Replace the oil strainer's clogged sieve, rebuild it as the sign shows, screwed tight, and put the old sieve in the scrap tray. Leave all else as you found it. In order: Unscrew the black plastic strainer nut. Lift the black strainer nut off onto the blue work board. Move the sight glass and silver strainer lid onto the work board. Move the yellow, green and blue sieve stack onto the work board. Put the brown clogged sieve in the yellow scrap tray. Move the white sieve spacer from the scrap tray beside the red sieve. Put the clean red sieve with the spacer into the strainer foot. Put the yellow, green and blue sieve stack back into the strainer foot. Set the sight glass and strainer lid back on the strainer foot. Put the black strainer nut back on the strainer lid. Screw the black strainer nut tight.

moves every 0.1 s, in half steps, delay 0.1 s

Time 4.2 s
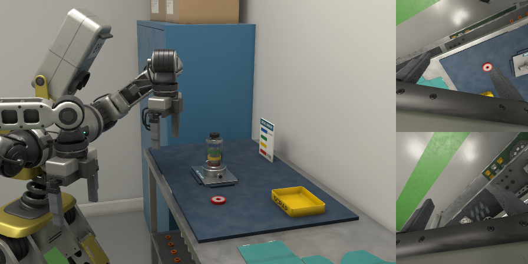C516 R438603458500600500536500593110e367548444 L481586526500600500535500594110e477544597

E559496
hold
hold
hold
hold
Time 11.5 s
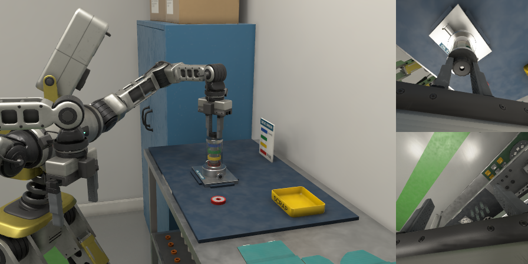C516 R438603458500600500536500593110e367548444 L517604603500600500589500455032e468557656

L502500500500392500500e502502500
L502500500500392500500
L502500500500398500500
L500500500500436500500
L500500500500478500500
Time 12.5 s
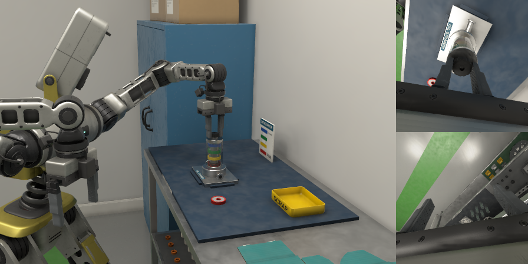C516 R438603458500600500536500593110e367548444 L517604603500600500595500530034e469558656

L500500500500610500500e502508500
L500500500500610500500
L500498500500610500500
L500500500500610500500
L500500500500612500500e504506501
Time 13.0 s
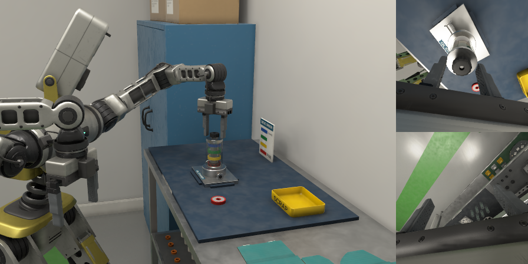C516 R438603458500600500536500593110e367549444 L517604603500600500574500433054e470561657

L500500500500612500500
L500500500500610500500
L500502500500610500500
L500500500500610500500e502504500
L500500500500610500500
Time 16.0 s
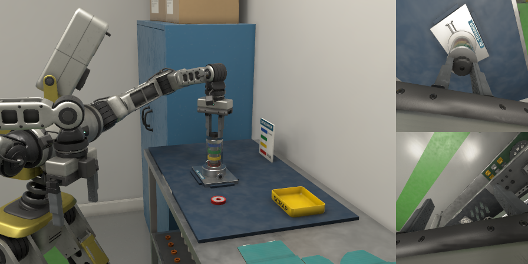C516 R438603458500600500536500593110e367548444 L517604604500600500407500537032e472566657

L500500498500388500500e496490499
L500500498500388500500
L500500498500388500500
L500500498500390500500e496490499
L502500499500390500500
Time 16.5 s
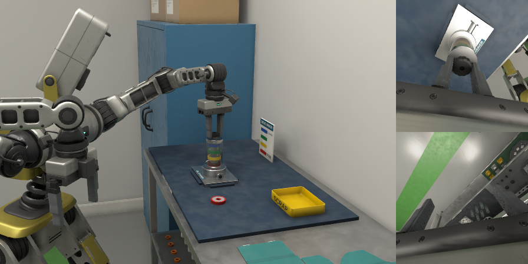C516 R438603458500600500536500593110e367549444 L517604604500600500428500430032e471564657

L502500499500388500500
L502500499500388500500
L502500499500388500500e496488499
L502500499500388500500
L502500499500388500500
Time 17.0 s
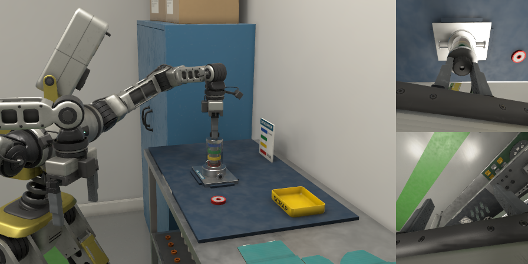C516 R438603458500600500536500593110e367548444 L517604603500600500514500401032e470562657

L502500499500388500500
L502500500500388500500e494488499
L502500500500390500500
L502500500500390500500
L502500500500388500500
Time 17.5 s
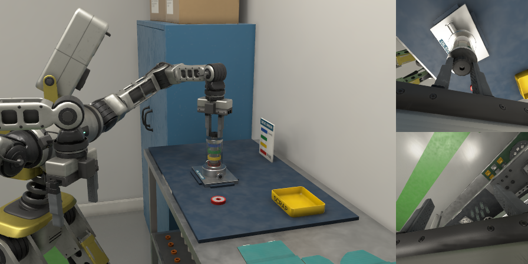C516 R438603458500600500536500593110e367549444 L517604603500600500596500472032e469559657

L502500500500388500500e495486497
L502500500500396500500
L502500500500434500500
L500500500500476500500
hold
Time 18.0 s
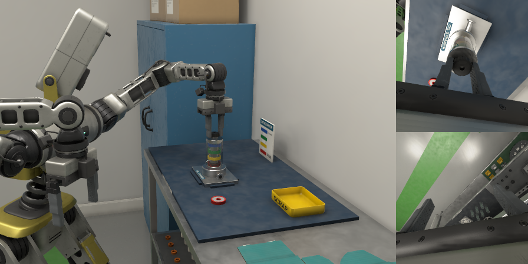C516 R438603458500600500536500593110e367549444 L517604603500600500591500542032e468557656

hold
L500500500500546500522
L500500500500592500500
L500500500500610500500e501506502
L502500500500612500500
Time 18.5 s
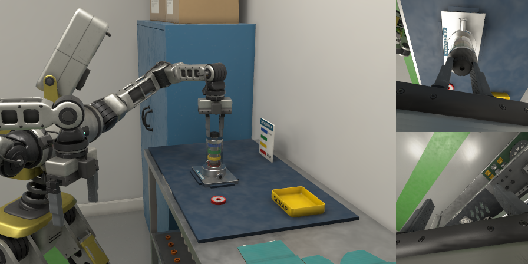C516 R438603458500600500536500593110e367549444 L517604603500600500599500489032e469558657

L502500500500612500500
L502500500500610500500
L500500500500610500500
L498500500500610500500e502504500
L500500500500612500500
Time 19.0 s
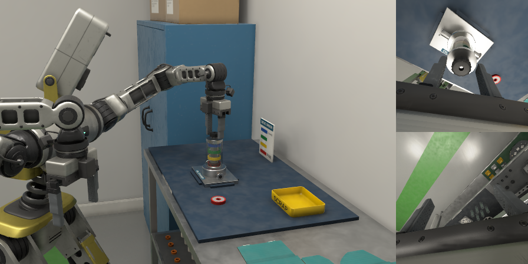C516 R438603458500600500536500593110e367548444 L517604603500600500541500409054e470561657

L500500500500612500500
L500500500500610500500
L500500500500610500500e502504500
L500500500500610500500
L500500500500610500500
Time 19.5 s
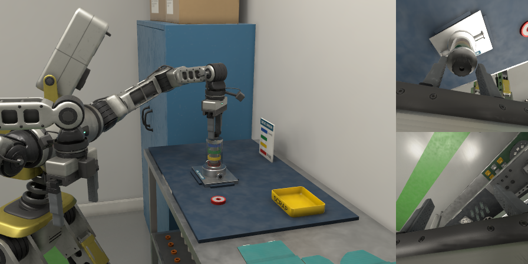C516 R438603458500600500536500593110e367548444 L517604603500600500442500419054e471563657

L500500500500612500500
L500500500500612500500e500504502
L500500500500610500500
L500500500500610500500
L500500500500610500500
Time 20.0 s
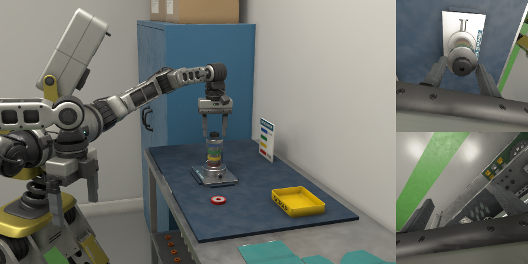C516 R438603458500600500536500593110e367549444 L517604603500600500400500499054e472565657

L500500500500610500500e500504502
L500500500500612500500
L500500500500612500500
L500500500500610500500
L500500500500610500500e500502500
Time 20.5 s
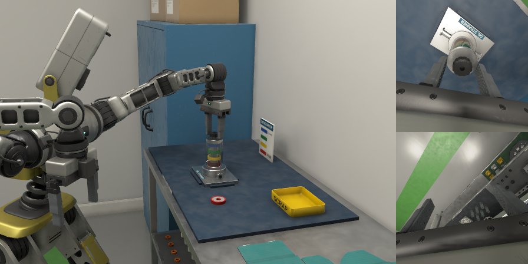C516 R438603458500600500536500593110e367549444 L517604603500600500448500586054e472567657

L500500500500610500500
L500500500500604500460
L500500500500568500460
L500500500500520500460
L500500500500462500490
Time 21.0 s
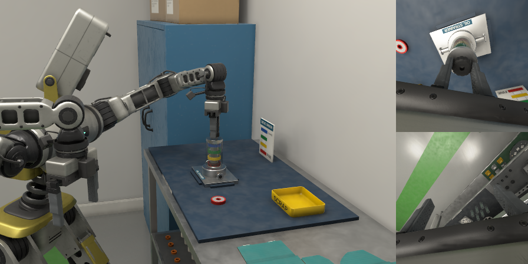C516 R438603458500600500536500593110e367549444 L517604603500600500527500596033e473568657

L500500500500414500490e498490500
L500500500500392500490
L500500500500388500500
L500500500500388500500
L500500498500388500500e496490499
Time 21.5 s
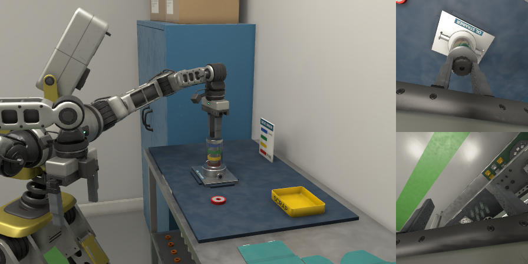C516 R438603458500600500536500593110e367548444 L517604603500600500446500584033e472567657

L500500498500388500500
L500500498500390500500
L500500498500390500500
L500500498500388500500e496490499
L500500498498388500500
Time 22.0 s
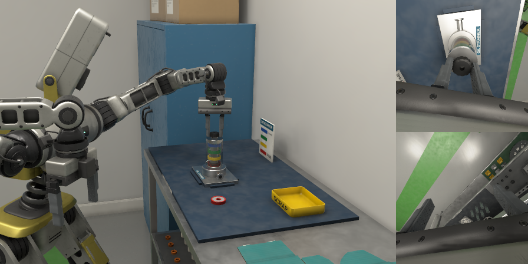C516 R438603458500600500536500593110e367549444 L517604604500600501401500485033e472565657

L500500498498388500500
L500500498500388500500e496490499
L502500499500388500500
L502500499498388500500
L502500499498390500500
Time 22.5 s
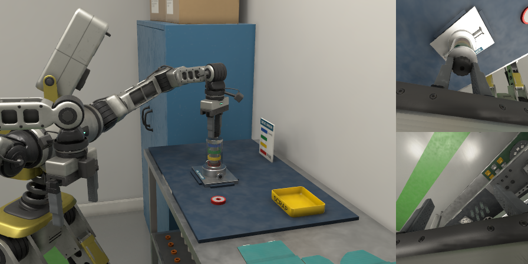C516 R438603458500600500536500593110e367549444 L517604603500600500454500411033e471563657

L502500499500390500500e496488499
L502500499500388500500
L502500499498388500500
L502498499500388500500
L502498500500388500500e494488499
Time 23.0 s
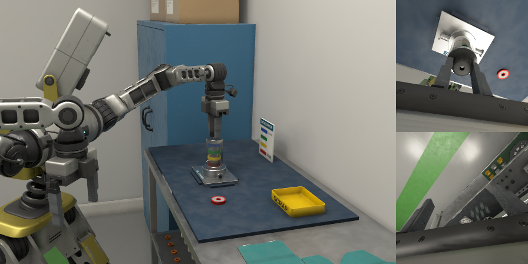C516 R438603458500600500536500593110e367548444 L517604603500600500553500415033e470561657

L502498500500388498500
L502498500500388500500
L502498500500388500500e494488499
L502498500500388498500
L502498500500396500500
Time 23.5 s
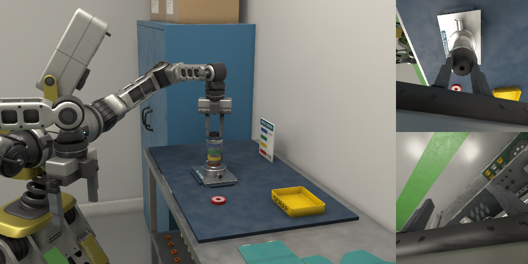C516 R438603458500600500536500593110e367549444 L517603603500600500599500514033e469558656

L502498500500436500500
hold
L500500500500496500500
hold
hold
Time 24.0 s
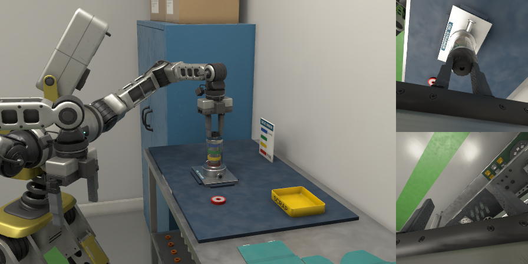C516 R438603458500600500536500593110e367548444 L517603603500600500591500542033e469557656

L500500500500546500521
L500500500500594500500e502504500
L500500500500610500500
L500498500500610498500
L500500500500610500500
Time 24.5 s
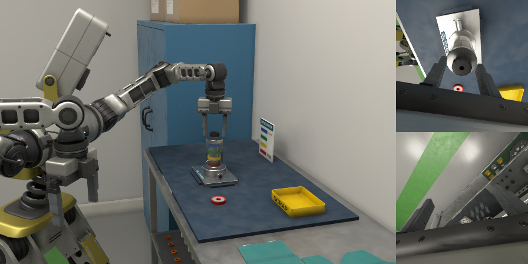C516 R438603458500600500536500593110e367548444 L517603603500600500598500479054e469558656

L500500500500610500500e502506500
L500500500500612500500
L500500500500612500500
L500502500500610500500
L500500500500610500500e501506502
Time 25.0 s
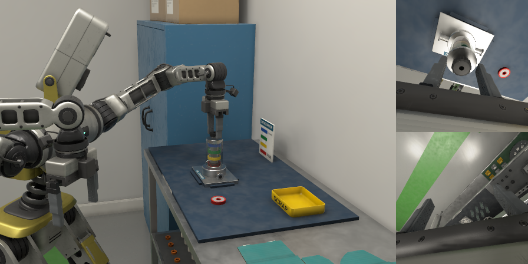C516 R438603458500600500536500593110e367549444 L517603603500600500521500402054e470562657

L500500500500610500500
L500500500500610500500
L500500500500612500500
L500500500500612500500e500504502
L500500500500610500500
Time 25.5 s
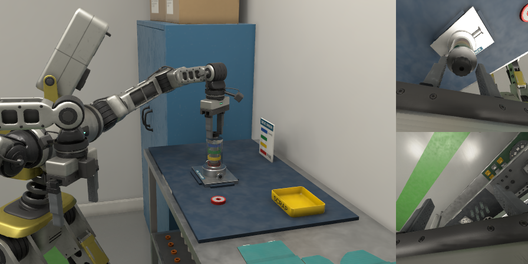C516 R438603458500600500536500593110e367549444 L517603603500600500426500433054e471564657

L500500500500610500500
L500500500500610500500
L500500500500610500500e502504500
L500500500500612500500
L500500500500612500500
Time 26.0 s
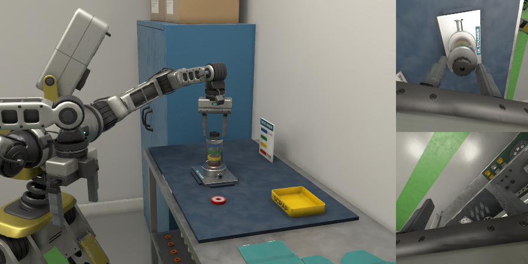C516 R438603458500600500536500593110e367549444 L517603603500600500402500519054e472565657

L500502500500610500500e500504502
L500500500500610500500
L500498500500610500500
L500500500500610500500
L500500500500610500500e502502499
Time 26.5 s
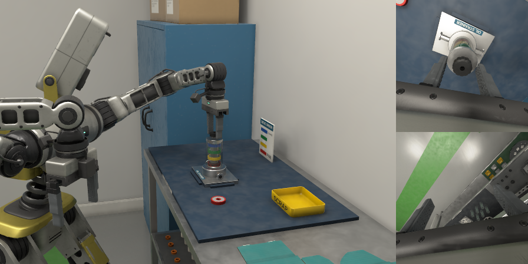C516 R438603458500600500536500593110e367549444 L517603603500600500467500594054e472567657

L500500500500604500460
L500500500500568500460
L500502502500522500461
L500502500500462500500
L500502500500412500500
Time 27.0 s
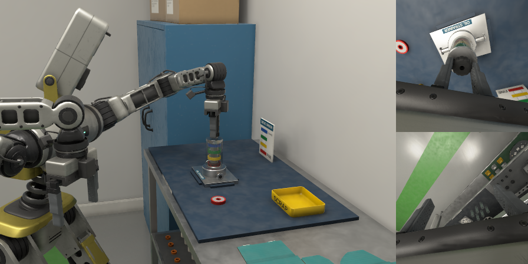C516 R438603458500600500536500593110e367548444 L517603603500600500523500597033e473568657

L500502500500390500500e496488499
L500502500500388500500
L500502500500388500500
L500502500500388502500
L500502498500388502500
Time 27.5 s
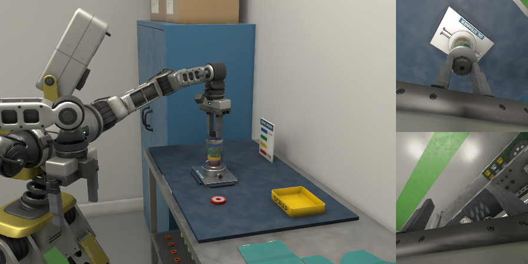C516 R438603458500600500536500593110e367549444 L517603603500600500423500564033e472566657

L500500498500388500500e496490499
L500500498500388500500
L500500498500388500500
L500500498500388500500
L500500498498388500500e496490501
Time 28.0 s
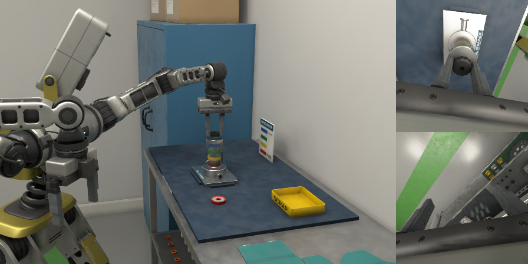C516 R438603458500600500536500593110e367549444 L517603603500600501403500475033e472565657

L500500498498388500500
L500500498500390500500
L502500499500390500500
L502500499498388500500e494490501
L502500499498388500500
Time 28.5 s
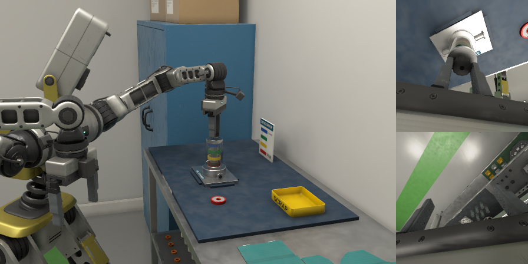C516 R438603458500600500536500593110e367549444 L517603603500600500483500401033e471562657

L502500499500388500500
L502500499500388500500
L502500499498388500500e494488501
L502500500500388500500
L502500500500390500500
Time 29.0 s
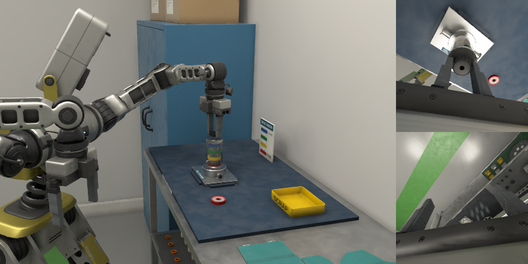C516 R438603458500600500536500593110e367548444 L517603603500600500577500436033e470560656

L502500500500390498500
L502500500500388498500e494488499
L502500500500388500500
L502500500500396500500
L502500500500434498500
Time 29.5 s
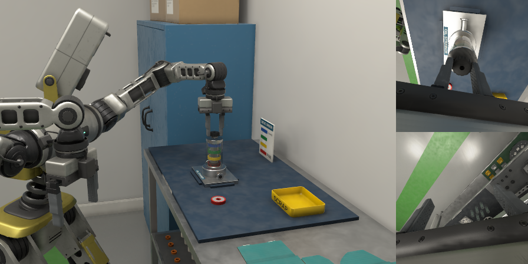C516 R438603458500600500536500593110e367549444 L517603603500600500595500532033e469557656

hold
hold
L500500500500500500500
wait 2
L500500500500546500521
L500502500500592500500e501506502
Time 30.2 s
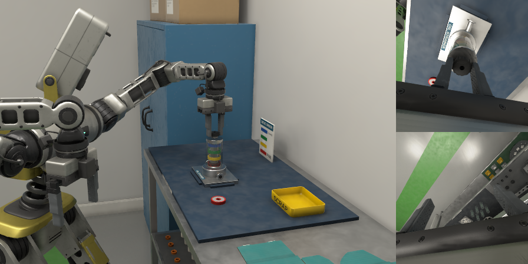C516 R438603458500600500536500593110e367549444 L517603603500600500596500529044e469558656

L500502500500610498500
L500500500500612498500
L500500500500612500500
L500500500500610500500e502506500
L500500500500610500500
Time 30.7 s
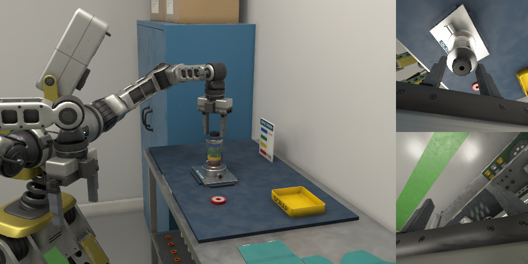C516 R438603458500600500536500593110e367549444 L517603603500600500574500432054e470560657

L500500500500612500500
L500502500500612500500
L500500500500612500500e502504500
L500500500500612500500
L500500500500610500500
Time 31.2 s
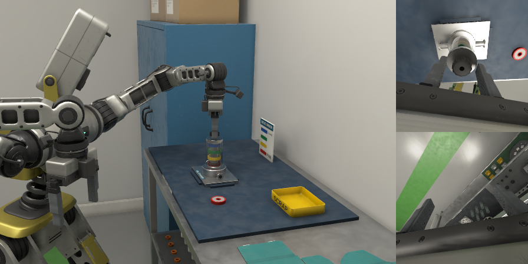C516 R438603458500600500536500593110e367549444 L517603603500600500478500402054e471562657

L500500500500610500500
L500500500500612500500e502504500
L500500500500612500500
L500500500500610500500
L500502500500610500500
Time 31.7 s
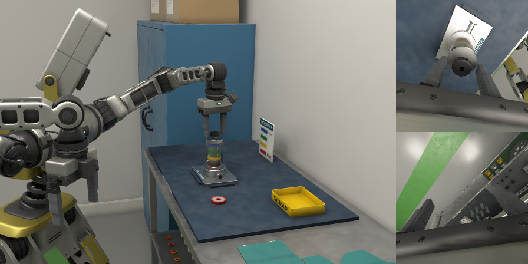C516 R438603458500600500536500593110e367548444 L517603603500600500408500460054e471564657

L500500500500612500500e500504502
L500500500500612500500
L500500500500610500500
L500502500500610500500
L500500500500604500460e500502502
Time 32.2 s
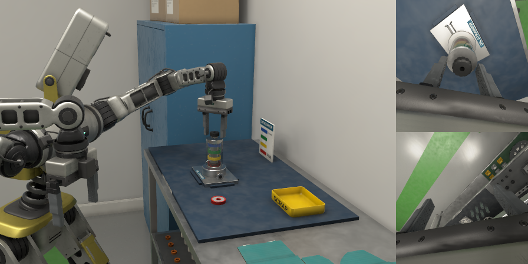C516 R438603458500600500536500593110e367549444 L517603603500600500426500567054e472567657

L500500500500568500460
L500498500500522500460
L500500500500466500490
L500500500500420500490
L500500500500400500490
